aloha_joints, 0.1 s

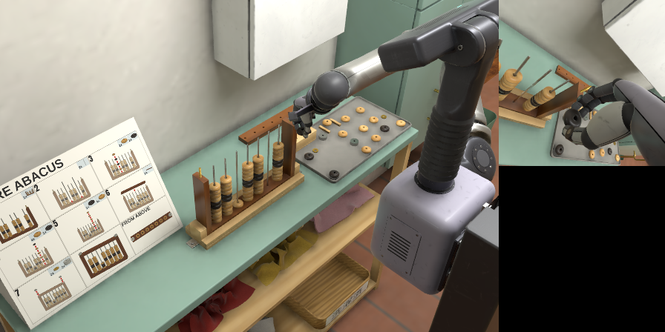R joints 134 45 63 128 -99 -85 104, 438 -100 228, 0 -1 -100, 91 -42 0, 21, tips 12 22 104, 20 56 105, 5 55 105, -8 35 50. Torso joints 721. Base. Camera -266 753 1086, 54 -52 -66, -69 -72 0
[2.330, 0.777, 1.106, 2.232, -1.733, -1.483, 1.807, 0.27, 0.012, 0.022, 0.104, 0.020, 0.056, 0.105, 0.005, 0.055, 0.105, -0.008, 0.035, 0.050, 0.721, 0.000, 0.000, 0.000]

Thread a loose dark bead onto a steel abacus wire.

[2.291, 0.613, 1.188, 2.087, -1.685, -1.409, 1.692, 0.08, 0.013, 0.027, 0.103, 0.019, 0.052, 0.105, 0.005, 0.054, 0.104, -0.008, 0.035, 0.050, 0.721, 0.000, 0.000, 0.000]
